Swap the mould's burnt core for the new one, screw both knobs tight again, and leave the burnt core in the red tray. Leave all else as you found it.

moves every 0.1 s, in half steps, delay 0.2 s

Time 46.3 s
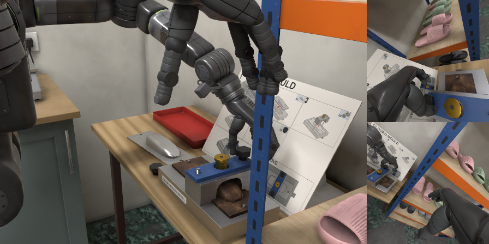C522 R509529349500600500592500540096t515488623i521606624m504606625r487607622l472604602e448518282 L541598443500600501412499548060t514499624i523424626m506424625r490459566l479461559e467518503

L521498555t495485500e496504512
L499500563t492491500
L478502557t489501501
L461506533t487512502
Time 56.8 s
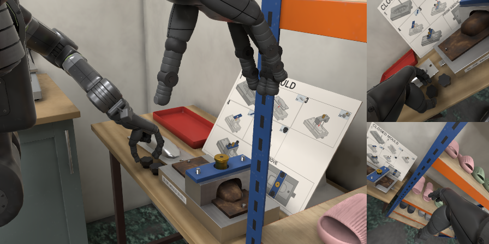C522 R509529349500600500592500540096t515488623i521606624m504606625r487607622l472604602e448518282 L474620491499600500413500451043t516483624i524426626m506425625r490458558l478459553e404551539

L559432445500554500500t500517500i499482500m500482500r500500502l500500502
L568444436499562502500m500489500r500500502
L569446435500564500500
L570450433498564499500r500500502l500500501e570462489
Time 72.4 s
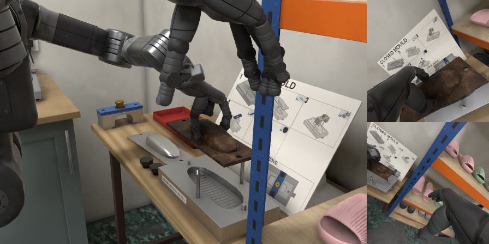C522 R510529349500600500592500539096t515488623i521606624m504606625r487607622l472604602e448518282 L515584453500600500413500451049t516484625i524420625m507420625r490458556l478458551e455547510

L429494587e419494576
L435496589e411490575
L443492592e403480571
L448494599500498500500e394476567
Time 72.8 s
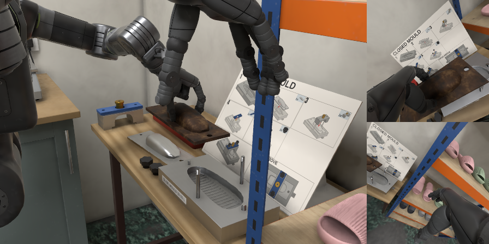C522 R509529349500600500592500540096t515488623i521606624m504606625r487607622l472604602e449518282 L500580469500600500413500451049t516484625i524421625m507420625r490458556l478458551e441545526

L455494602e390470559
L464494604e392464550
L476492608e395462539
L485492610e404462528
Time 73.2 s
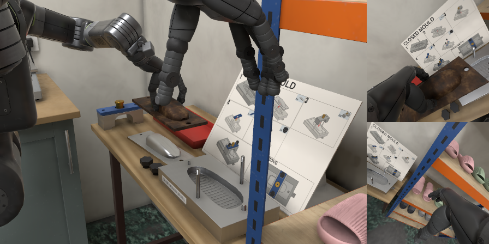C522 R509529349500600500592500540096t515488623i521606624m504606625r487607622l472604602e448518282 L489581489500600500413500451049t516484625i524421625m507420625r490458556l478458551e419541540

L496492609e418464520
L505494611e434468512
L514492608e454476507
L523492607e468482505
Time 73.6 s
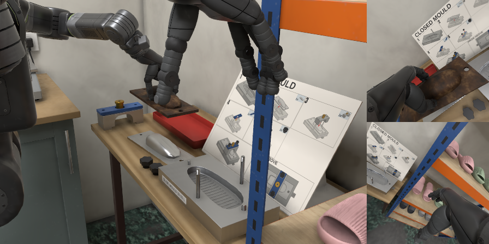C522 R509529349500600500592500539096t515488623i521606624m504606625r487607622l472604602e448518282 L485580508500600500413500451049t516484625i524421625m507420625r490458556l478458551e399533546

L532492604498500499500e490486503
L539494602
L544500599
L548512591501498498500
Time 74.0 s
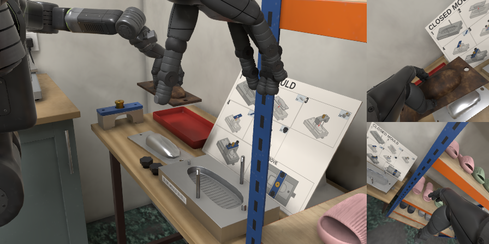C522 R509529349500600500592500539096t515488623i521606624m504606625r487607622l472604602e448518282 L490581533500600499413499451049t515484625i524421625m507420625r490458556l478458551e393530547

L543538577
L539562561
L528584542
L521590529
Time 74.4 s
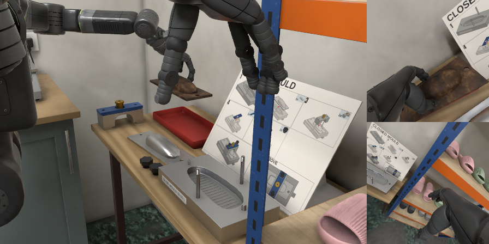C522 R509529350500600500592500539096t515488623i521606624m504606625r487607622l472604602e448518282 L499585553500600499413499450049t515484625i524421625m507420625r490458556l478458551e399532546

L515588520
L512574514e526528487
L508558506e521522489
L504538501e513516493
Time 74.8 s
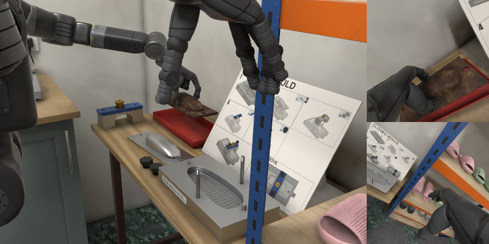C522 R509529350500600500592500539096t515488623i521606624m504606625r487607622l472604602e448518282 L504604561500600499413499450049t515484625i524421625m507420625r490458556l478458551e405539544

L500518497e505510497
L500500497e503502500
hold
hold
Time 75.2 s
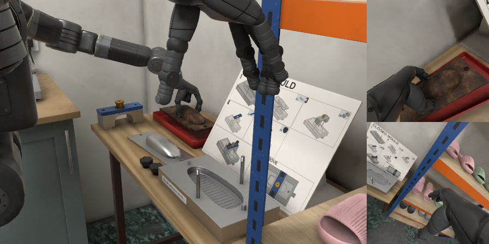C522 R509529350500600500592500539096t515488623i521606624m504606625r487607622l472604602e448518282 L505615562500600499413499450049t515484625i524421625m507420625r490458556l478458551e409543542

hold
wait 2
L498490496
hold
hold
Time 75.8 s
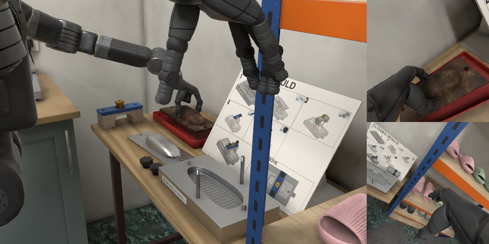C522 R509529350500600500592500540096t515488623i521606624m504606625r487607622l472604602e448518282 L505615562500600499413499450049t515484625i524421625m507420625r490458556l478458551e409543542

hold
L502502494502500501500
L506512489505500504500
L503522490
L501524496t506451480r500499500
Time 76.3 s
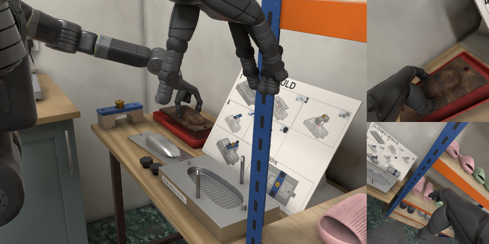C522 R509529350500600500592500540096t515488623i521606624m504606625r487607622l472604602e448518282 L505615562500600499413500450049t515484625i524421625m507420625r490458556l478458551e409543542

L498524499
L501520498
L497508500
L498498499
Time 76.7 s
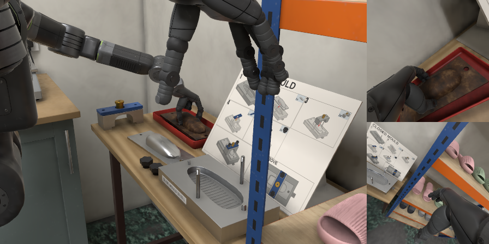C522 R509529350500600500592500539096t515488623i521606624m504606625r487607622l472604602e448518282 L506622560498600501413499450049t516484625i524421625m507420625r490457556l478458551e411547540

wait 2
L500496497t502473494i498514498m499513497
Lt501500500i500501500m500501500
Lt500501500i500499500m500499500
Lt500501500i500498500m500499500
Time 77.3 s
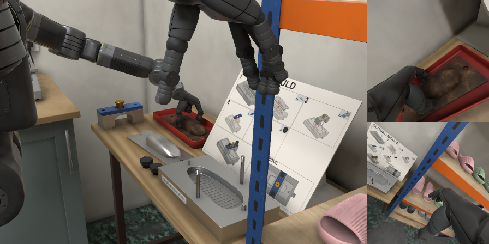C522 R509529350500600500592500540096t515488623i521606624m504606625r487607622l472604602e448518282 L506624561498600501413499450049t516485625i524420625m507420625r490457556l478458551e412548539

L498498499t500501500i500498500m500498500
L497498500t500502500i500497500m500497500
L499480502t500509499i500492500m500492500r500502503l500501503
L497460500t499505500i500494500m500493500r500503504
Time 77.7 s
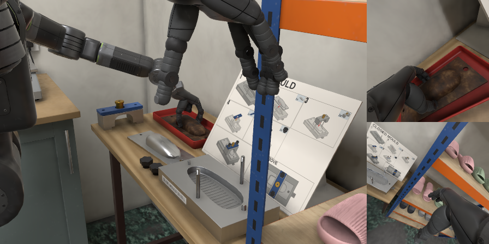C522 R509529349500600500592500540096t515488623i521606624m504606625r487607622l472604602e448518282 L506623560499600501413499450054t516487625i524418625m507418626r490457556l478458551e412547540

L493436492i500497500m499496500r500502507l501502506
L485428478t499499500i500501500m499501500l500501504
L472448452500498500500t499498500i500503500m499504500r500500504l500500502e464472517
L456478427500494500500l500500502
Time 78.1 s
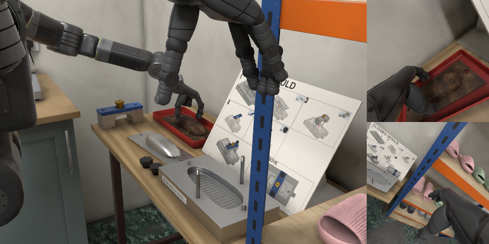C522 R509529349500600500592500539096t515488623i521606624m504606625r487607622l472604602e448518282 L505616560498600501413499450067t516493625i524412626m507411626r490460560l478460554e409544541

L448496414497492500500r500500502
L448500414497494500500r500500502
L449504416498494499500l500500502
L449504416500494500500
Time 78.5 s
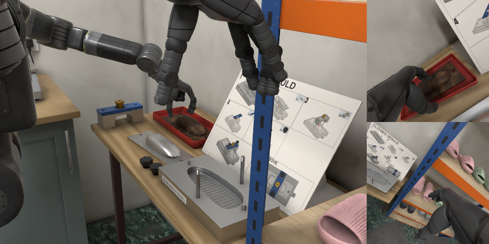C522 R509529349500600500592500539096t515488623i521606624m504606625r487607622l472604602e448518282 L497609546499600501415500447062t515492625i524414626m506415626r490460564l478460558e401541544

L452502419499494502500l501500501
L455504424497494500500
L466512443497494500500
L480518464
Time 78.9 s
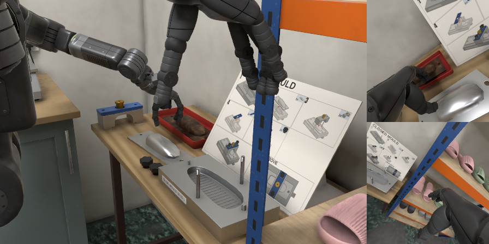C522 R509529349500600500592500539096t515488623i521606624m504606625r487607622l472604602e448518282 L487609529500600501417500444062t515492625i524415626m506415626r490460566l478461559e395542544

L491514483
hold
hold
hold
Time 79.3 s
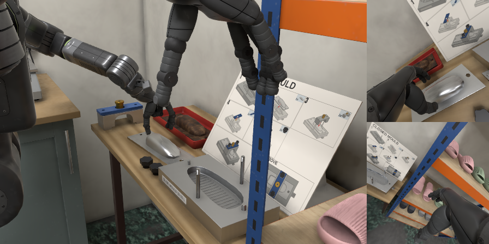C522 R509529349500600500592500540096t515488623i521606624m504606625r487607622l472604602e448518282 L482612520500600500419500441062t515492625i524415626m506415626r490460566l479461559e394545543

L502500501
hold
L503502502
L503504505
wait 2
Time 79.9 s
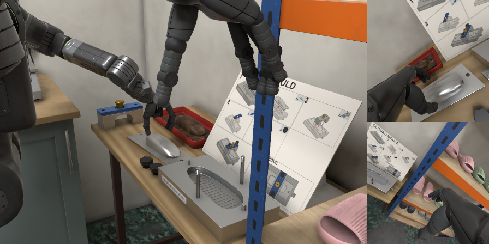C522 R509529349500600500592500540096t515488623i521606624m504606625r487607622l472604602e448518282 L482612520500600500419500441062t515492625i524415626m506415626r490460566l479461559e394545543

hold
L502516501
L503534502e508508496
L503544502
L503542502t500498500i500503500m500503500
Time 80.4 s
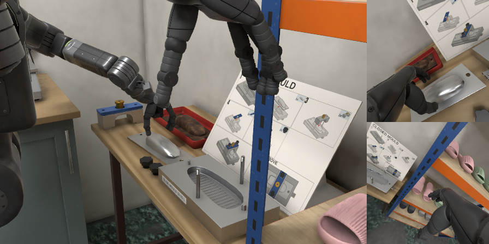C522 R509529349500600500592500539096t515488623i521606624m504606625r487607622l472604602e448518282 L482613521500600500419500441062t515492625i524415626m506415626r490460566l479461559e394546543

L500542500t500496500i500505500m500505500
L502538501t500496500m500505500
L502522501t500496500i500505500m500506500
Lt500496500i500505500m500500499
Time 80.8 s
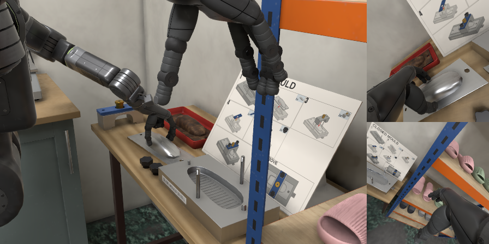C522 R509529349500600500592500540096t515488623i521606624m504606625r487607622l472604602e448518282 L482623521499600500419499441058t515490625i524417626m506417626r490460566l479461559e395549541

Lt500501500i500505500
Lt501483498i499508499m500509498r500500499l500500499
Lt503464491i498518497m500519495r500500497l500500497
Lt505450482i497526494m500525492
Lr500500497
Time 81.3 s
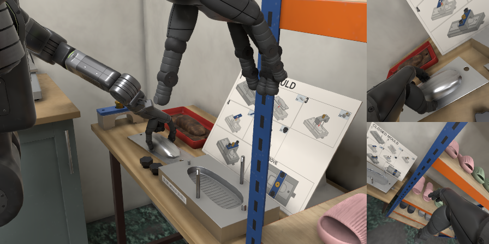C522 R509529349500600500592500540096t515488623i521606624m504606625r487607622l472604602e448518282 L483625521500600500419500441053t515488625i524420626m506420625r490460566l479461559e396550541

Lt505450481i497528493m499526491r500500497l501500498
Ll501499498
Lm499527491r500500497l501499498
Lr500500497l500500498
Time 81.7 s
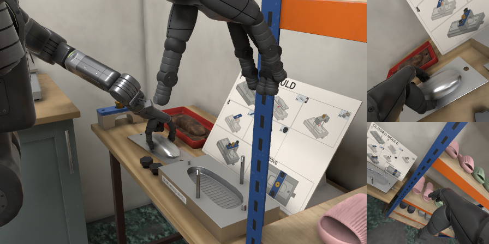C522 R509529349500600500592500539096t515488623i521606624m504606625r487607622l472604602e448518282 L482625521500600500419500441049t515485624i524421625m507421625r490460562l479460556e396550541

hold
Lr500499497l500500498
L500500503
L500496503
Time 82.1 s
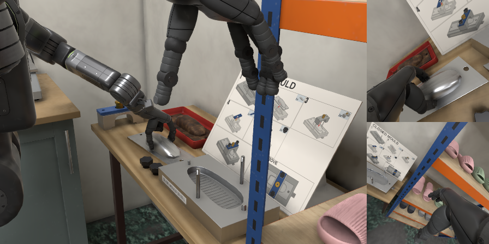C522 R509529349500600500592500539096t515488623i521606624m504606625r487607622l472604602e448518282 L482625521500600500419500441049t515485624i523421625m506421625r491460559l479460553e396550541

L500492503r499499499l500499499
L500490503
L502486501
L502480501i498527493r500499499l500499499
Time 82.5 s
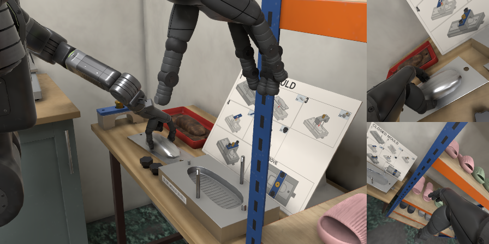C522 R509529349500600500592500539096t515488623i521606624m504606625r487607622l472604602e448518282 L482625521499600500419499441049t515485625i524421625m507421625r490459557l479459552e396550541

L503472500501500498500
L503468500
L503452500
L502440497
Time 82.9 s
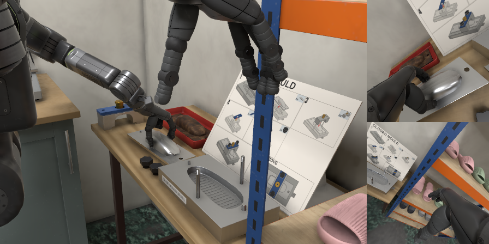C522 R509529349500600500592500540096t515488623i521606624m504606625r487607622l472604602e448518282 L482622521500600500419500441049t515486625i524422625m507422625r490458556l478458551e395549541

L510428485
L517426465
L533432439500504500500e549502496
L542444418e571514487
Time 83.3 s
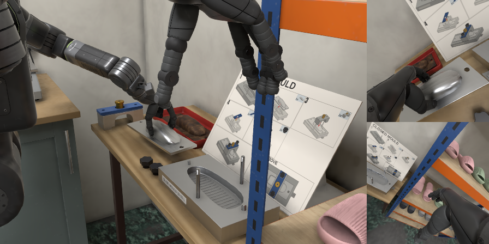C522 R509529349500600500592500540096t515488623i521606624m504606625r487607622l472604602e448518282 L483613520500600500419500441049t515486625i525422625m507422625r490458556l478458551e395546542

L549452406498506499500e583522479
L549454409e586522471
L546456409500504500500e590518467
L546454409500504500500t507450480r500499500e592514461
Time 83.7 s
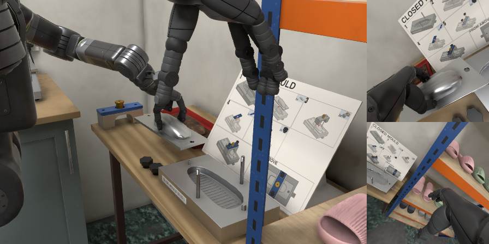C522 R509529349500600500592500539096t515488623i521606624m504606625r487607622l472604602e448518282 L492601503500600500417500444049t515486625i525422625m507422625r490458556l478458551e408548540

L546458406499506502500e593512453
L547462408498506499500e591510447
L549468406498506499500e588508440
L549476406498504499500e585506434
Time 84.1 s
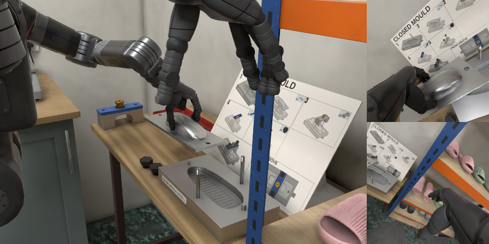C522 R509529349500600500592500540096t515488623i521606624m504606625r487607622l472604602e448518282 L502593484500600500416500446049t516486625i525422625m507422625r490457556l478458551e427552532

L547482405498504499500e580504428
L547490405498506499500e572504425
L543496409e561504426
L538506423498504499500e548504433
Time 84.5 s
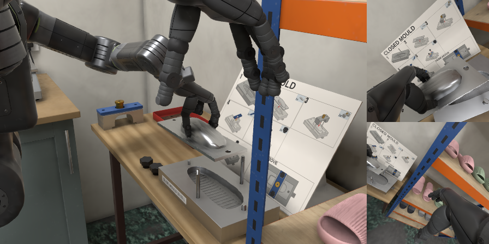C522 R510529349500600500592500539096t515488623i521606624m504606625r487607622l472604602e448518282 L512590464500600499414500449049t517486625i525422625m507422625r490457556l478458551e444554518

L526524447e527510453
L512544471e508518471
L502558491e495524483
L498558499e487524490
